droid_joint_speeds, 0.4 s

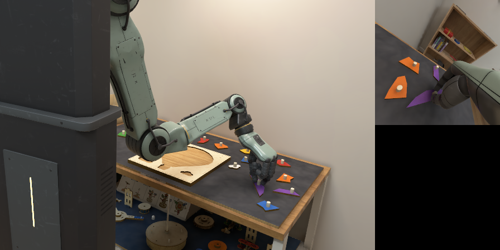R joints 29 12 94 -36 -96 71, 465 -349 36, 0 0 -100, -30 -96 0, 1, tips 19 42 149, 21 72 150, 8 52 90, -13 48 80. Torso joints 643. Base. Camera -655 -477 579, 89 32 -32, 36 -93 8

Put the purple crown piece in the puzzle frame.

[0.00, 0.01, 0.04, 0.00, -0.03, -0.03, 1.00, 0.003, 0.013, -0.005, 0.003, -0.013, -0.004, 0.000, -0.001, -0.013, 0.000, 0.000, -0.012, 0.000, 0.000, 0.000, 0.000]
